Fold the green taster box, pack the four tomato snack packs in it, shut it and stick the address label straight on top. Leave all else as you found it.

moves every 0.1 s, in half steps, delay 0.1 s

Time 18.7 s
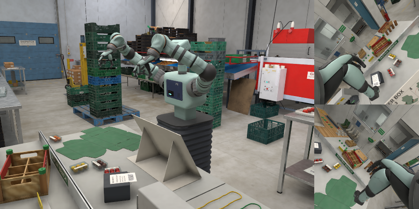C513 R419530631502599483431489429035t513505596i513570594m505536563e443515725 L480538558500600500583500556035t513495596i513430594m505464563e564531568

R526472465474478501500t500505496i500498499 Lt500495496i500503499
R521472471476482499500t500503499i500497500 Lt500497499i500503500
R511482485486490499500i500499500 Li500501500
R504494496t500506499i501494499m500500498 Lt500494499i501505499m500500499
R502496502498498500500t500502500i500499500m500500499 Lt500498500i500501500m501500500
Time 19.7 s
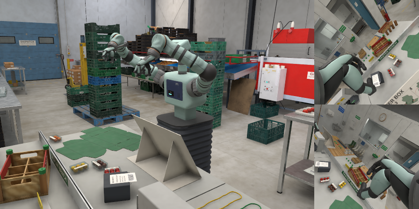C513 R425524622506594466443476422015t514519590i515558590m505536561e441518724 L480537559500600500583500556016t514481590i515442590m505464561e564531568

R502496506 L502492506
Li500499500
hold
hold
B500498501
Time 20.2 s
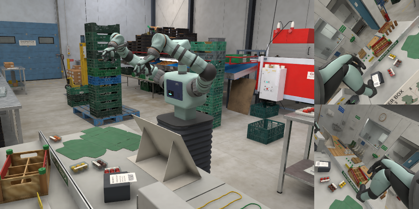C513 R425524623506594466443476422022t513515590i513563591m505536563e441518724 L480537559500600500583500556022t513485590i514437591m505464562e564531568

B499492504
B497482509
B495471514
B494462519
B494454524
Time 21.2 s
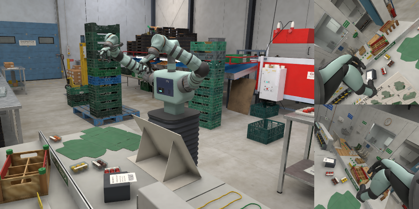C513 R415524644512594468456476414022t513515590i513563591m505536563e415518747 L480537590500600500573500568022t513485590i514437591m505464562e561531612

B492438531
B492442529
R502498500 B493448526
B494455523
B494463519
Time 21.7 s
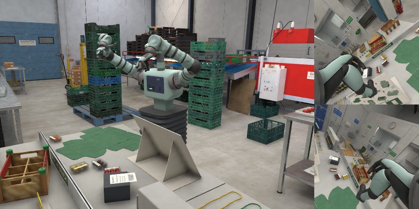C513 R406524659515594469466475409022t513515590i513563591m505536563e396518760 L476537612500600500565500576022t513485590i514437591m505464562e555531642

B496473514
B498483509
hold
hold
hold
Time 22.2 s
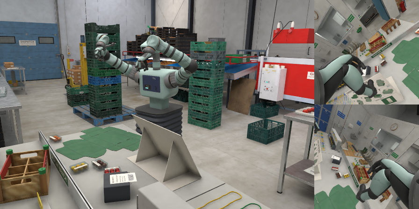C513 R404524662516594469468476408022t513515590i513563591m505536563e390518763 L476537617500600500563500578022t513485590i514437591m505464562e553531650

hold
hold
hold
hold
hold
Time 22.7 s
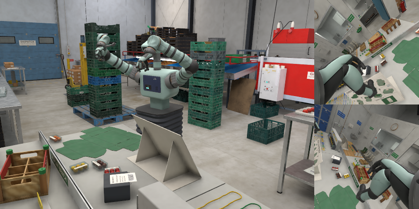C513 R404524662516594469468475408022t513515590i513563591m505536563e390518763 L476537617500600500563500578022t513485590i514437591m505464562e553531649

hold
hold
hold
L498502506500502498500
L486518507498508496500
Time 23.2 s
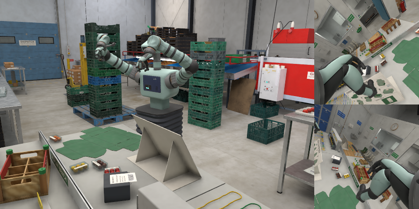C513 R404524661516594470468476408022t513515590i513563591m505536563e390518763 L476537617500600500563500577022t513485590i514437591m505464562e553531649

L474542509498516492500e479528485
L463566512499526488500e469544478
L455590518499534486500e467558476
L451612526501540484500e465572476
Re500502498 L452628534503546486500e465592478
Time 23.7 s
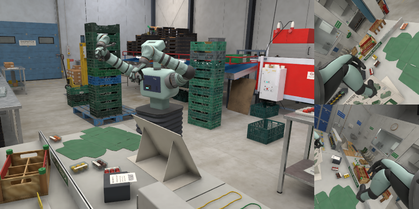C513 R404524661516594470468476408022t513515590i513563591m505536563e390518763 L466559620512599498581491558022t513485590i514437591m505464562e546544644

L456640544505550490500e469612482
L463648554506552496500e474632493
L473648563510552503500e486642505
L485644567510548508500e497646520
L497636566509542512500e508650536
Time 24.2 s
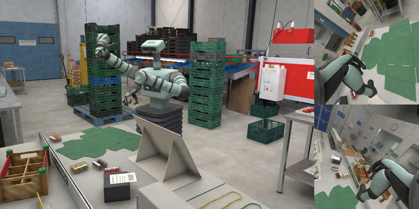C513 R404524661516594470468476408022t513515590i513563591m505536563e390518763 L456601635512599497599488512022t513485590i514437591m505464562e542580644

L509624563511534519500e519648555
L519612559509526520500e530640572
L529598552507516520500e536626584
L536584542505508520500e539606590
L540572532501502518500e540586588
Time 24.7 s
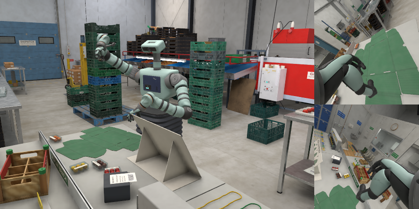C513 R404524661516594469468476408022t513515590i513563591m505536563e390518763 L461631649492600503599508490022t513485590i514437591m505464562e551617664

L541560524499498514500e536566584
L539548516499496510500e530548574
L533534512498496506500e523534557
L526524509498496504500e516522541
L514512507e509510520
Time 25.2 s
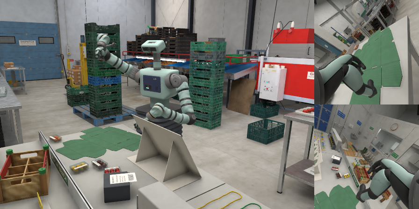C513 R404524661516594470468476408022t513515590i513563591m505536563e390518763 L470643653483598501598518493022t513485590i514437591m505464562e559630683

Le500502506
hold
hold
hold
R504500502500500498500
R516508495499498490500
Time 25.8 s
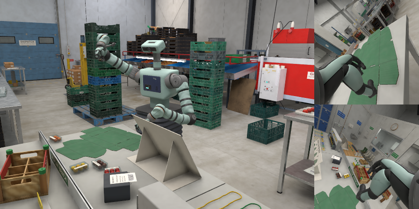C513 R404524661517594470468476408022t513515590i513563591m505536563e390518763 L470644654483598501598517493022t513485590i514437591m505464562e559630684

R535522484495496474500
R555538475494494454500e487534481
R574548470495492434500e483548477
R590548471496492414500e477568473
R597542475500496390500e473588473
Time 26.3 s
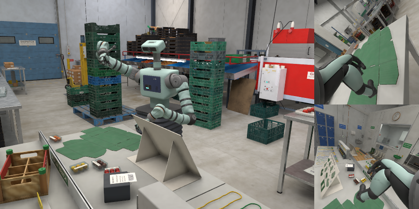C513 R423534654562572469465491407022t513515590i513563591m505536563e386529758 L470644654483598501598517493022t513485590i514437591m505464562e559630684

R593530483509500368500e473606477 L502498502
R571514490518504349500e477620479
R534502492527508331500e483634485
R486506493540512314500
R436528493550514304500
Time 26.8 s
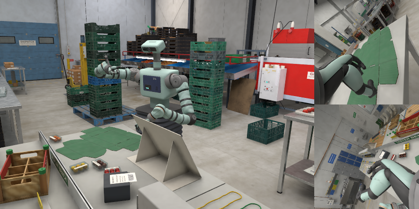C513 R437535650580451464495554416022t513515590i513563591m505536563e381562753 L471644653483598501598517493022t513485590i514437591m505464562e559630684

R398568495556516299500
R376618504559518295500
R379668520558522297500
R402708543558526303500e549644559
R439730567558530313500e555624567
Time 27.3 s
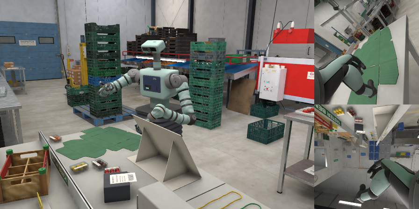C513 R402573651443468424576515437022t513515590i513563591m505536563e388603765 L471644654483598501598517493022t513485590i514437591m505464562e559630684

R479728589555534329500e564610571
R515706603552536346500e568596572
R540674610549536366500
R554640611546532386500
R557606601541528406500
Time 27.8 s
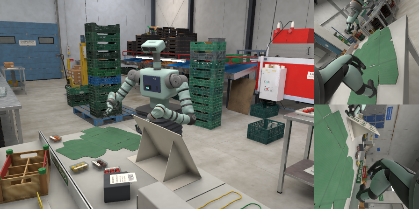C513 R407630680463583458532469410022t513515590i513563591m505536563e405628785 L471644654483598501598517493022t513485590i514437591m505464562e559630684

R554578587534524426500e552534547
R545552568527520445500e542526534
R530530548520514465500e527514521
R517514527511506483500e514506509
R505502510504502494500
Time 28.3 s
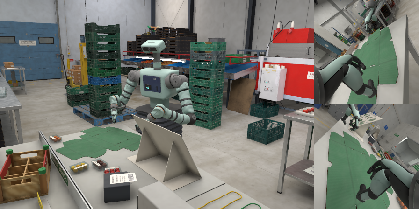C513 R418644696500598482505482402022t513515590i513563591m505536563e415634794 L471644654483598501598517493022t513485590i514437591m505464562e559630684

R502498502502500498500
hold
hold
hold
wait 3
R498524500 L500526504
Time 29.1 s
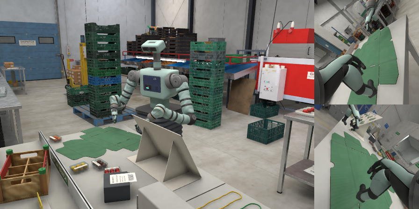C513 R418644697501599483505483402022t513515590i513563591m505536563e415634794 L471644654483598501598517493022t513485590i514437591m505464562e559630684

R494552500 L500554504
R494560500 L500564504
R496556500 L498560504
R500544502 L498542506e491514526
R502526502 L500520504
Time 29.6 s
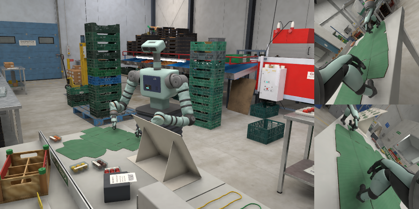C513 R417659696501599483505483402022t513515590i513563591m505536563e418635797 L470660654483598502598517493022t513485590i514437591m505464562e557634692

R500510502 L500506502
hold
Lt501500501
Rt501499502
R500506500 L498500502
Rt501498502 L492500508
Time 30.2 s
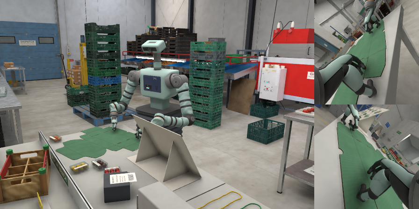C513 R417660696500599483505483402021t513516589i513563591m505536563e418635797 L470660655483599501598517493021t513484590i514437591m505464562e557634692

R500504500t502498503 L485494513t502501501
L483468515
L483442515t502500501
L475436521t503498500e485494481
Rt503498502 L467440528t504497499e475496483
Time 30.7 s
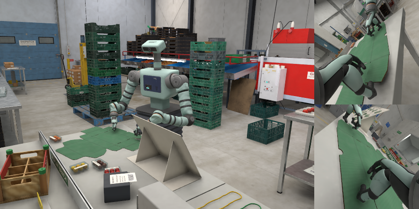C513 R417659696500599484505484401022t512515590i513563591m505536563e418635797 L467652657483599501598517493025t511487592i514437591m505464562e555633689

L458448536e467498486
L450460542t505495499
Rt504499502 L446478543502496500500t505496499
L444494545502492502500t505496500
Rt504498503 L446512543500484502500
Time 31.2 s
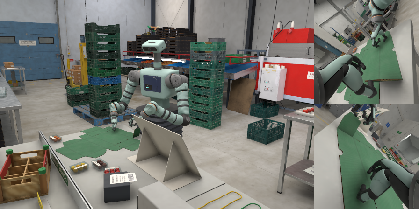C513 R417659696500599483505483402022t512516590i513563591m505536563e418635797 L455641667483599501598517495020t515483589i514437591m505464562e544634687

Rt504498503 L450528538500476502500t502501501e459526560
L458540532500472502500t500503501e471522561
R502502502 L465546526500472500500t499502501e490512536
R489478513498496500500t504497502 L473554521500472500500t498502501e503504516
R475456525498492500500 L481554515498474502500t498502501e510502507
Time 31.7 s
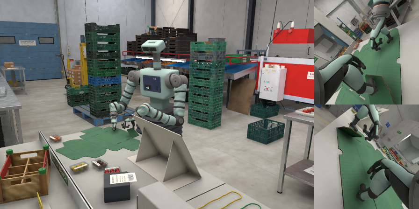C513 R416659697501599484506484402021t515516592i513563591m505536563e416634798 L443652675484599498597516517021t517483590i514437591m505463562e538638698

R458460540498488500500t499499499e456474534 L492532508498484502500t498502501e508500502
R445480553498484498500t497501498e454468548 Lt498501500e504500502
R439494559500480498500e453462554
R437502555500480500500e462462548 L500504502t499502502
R450522544500484500500e480476537
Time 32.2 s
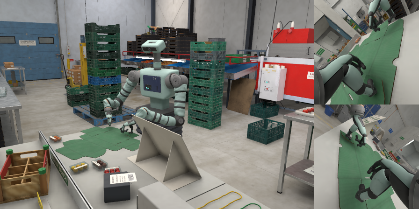C513 R402653710504598483520483404022t514515591i513563591m505536563e404625810 L441657676484599495595517527021t513484589i514437591m505464562e539638698

R466538532500488500500 Lt500502502
R483532517 Lt500502502
R498518502
R510506491 Lt501503503
R519494487
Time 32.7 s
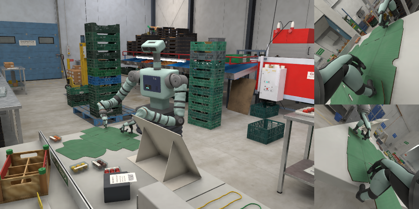C513 R396660715505598483527482405022t514515590i513563591m505536563e404625813 L441657677484599495595517527021t512484590i514437591m505464562e539638698

R519470485
R517444485
R525438479t502503499
R533440472e485496473
R544450464t503504499e492502464 Lt504503502
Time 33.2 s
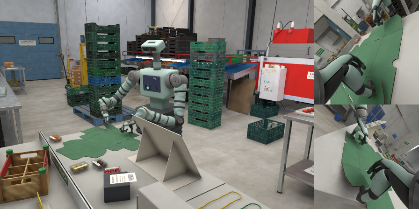C513 R400649711505598483527483405024t511513591i513563591m505536563e400622809 L441657677484599495595517527022t511485590i514437591m505464562e539638698

R548462458t504504499e496506458 Lt504503503
R552478455500504500500e506514454
R554494453500508500500e520524453 Lt504503503
R552512453500516498500t503502501 Lt504503502
R546528456498524500500t502500501 Lt504504502
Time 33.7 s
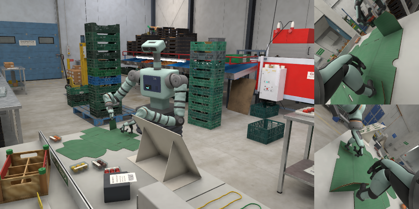C513 R413642700504599484523483404019t516519589i513563591m505536563e403626797 L441657676484599495595517527021t513484591i514437591m505464562e539638698

R540540462498528500500t500498501
R534546468498528500500t499498501
R525554477498528500500t498498501
R519556485498526502500t498498501 L502500498t504503503
R510534493500516502500 L501472474500506502500
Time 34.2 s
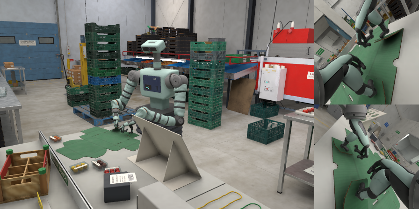C513 R422655691500599483498483401021t515517591i513563591m505536563e420636792 L441657676484599495595517527022t514484590i514437591m505464562e539638698

R500502498t498498500 L501442444500512502500
R470470494500496500500 L492442421500514502500t499500500
R441440487498488500500 L483458407500516500500t497498498
R423442474498484500500 L483474401498514502500
R414460460500484500500e434456455 L491486399498510502500t498498498
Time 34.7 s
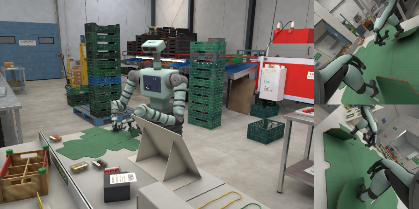C513 R414650688500599483500483401023t513515591i513563591m505536563e409630788 L439646657483599497597517515023t515486592i514437591m505464562e535629677

R419480442500490500500t501501500 L499494400496506504500
R430498428 L503498400496504504500
R436508421 L505502398496504504500
R438512417 L503506398496502504500
R438516415 L497518404496502502500
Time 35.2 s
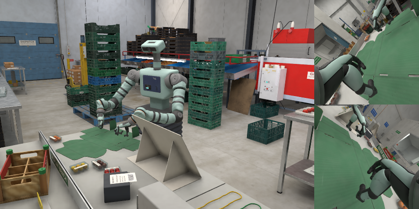C513 R393648669502599483506483402022t514515591i513563591m505536563e401619768 L438646628480598496598520509022t514485591i514437591m505464562e531618665

R442516421 L492526414
R466508454 L494518452
R493500488 L501504490
hold
hold
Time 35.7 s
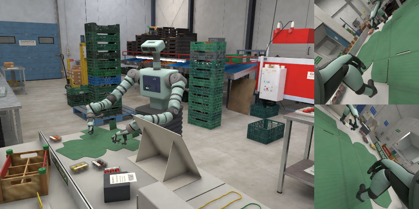C513 R383651655502599483506483402022t514515591i513563591m505536563e401612755 L437651612480598495598521508022t514485591i514437591m505464562e525613662

hold
hold
R500500500 L498500498
R502500500 L498500498
hold
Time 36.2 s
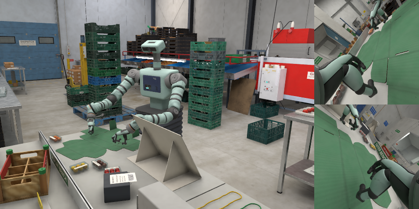C513 R383651655501599483505483402022t514515591i513563591m505536563e401612755 L437651612480598495598521508022t514485591i514437591m505464562e524613662

hold
hold
hold
R502522500 L500528500
R502546498 L500554496
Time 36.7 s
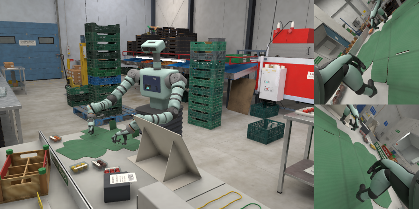C513 R384652655501598483505483402022t514515591i513563591m505536563e402612754 L437652612480598494598521508022t514485591i514437591m505464562e523613662

R502542498 L500542498
R502526500 L498518504
L491504512
R500508504t500500501 L485496515
L483472513500498500500
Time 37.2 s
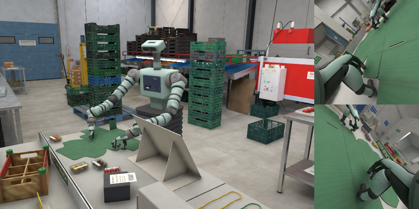C513 R384659654501599483506483402021t513517589i513563591m505536563e404612753 L436660613480598495598521508022t513484590i514437591m505464562e520614664

L483444513
Rt501499502 L477436519
L467440528t504498499
Rt501498502 L456450538e476496505
L450462544t505497500
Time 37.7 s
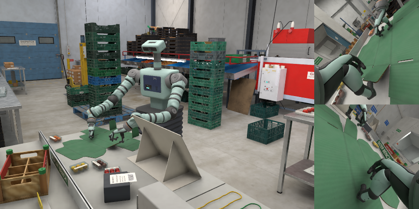C513 R384659654501599483506483402021t512516589i513563591m505536563e404612752 L431646617480598494597521508023t511486590i514437591m505464562e519612663

Rt502498503 L446480545502500500500t506498500
Rt503498503 L444498547502500498500
L446516545504500496500t504500501
L450530542506498496500t503502502
Rt502496503 L456538534504490498500t501503502
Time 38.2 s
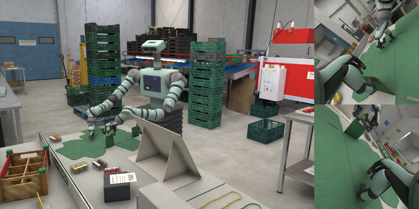C513 R384659654501599483505483402021t514517590i513563591m505536563e404612752 L416644629482598497598518509020t516482590i514437591m505464562e509611666

R502504506 L465546528502482500500
R489482515498496500500 L473554523500476500500t499502501
R475460529498492500500 L481554517500476500500t498501500
R458460544498486500500t500499500 L492532510500484502500t497501500
R443478555500482500500t499501498 L500508506
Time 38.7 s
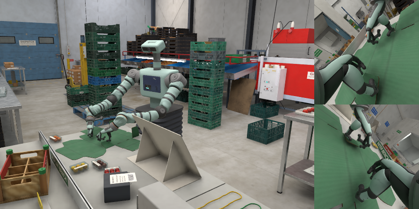C513 R379654658502599483510483402024t515513593i513563591m505536563e399611757 L408657634483599496595517526022t515484590i514437591m505464562e503614673

R437492557500482500500t498502498 Lt498501502
R437502553500482500500
R450522544500484500500 Lt500502502
R464538532500488500500
R483532517 Lt501502502
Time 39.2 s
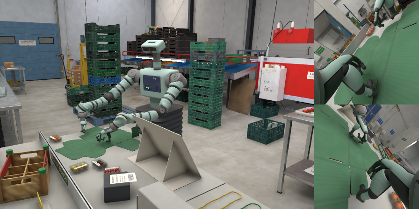C513 R364657672505598483526482405022t513515591i513563591m505536563e394607759 L408657635483599496595517528022t513484590i514437591m505464562e503613673

R500518502502498500500
R510506493 Lt501502503
R519498487
R519474487t501500500
R519446487 L502508500
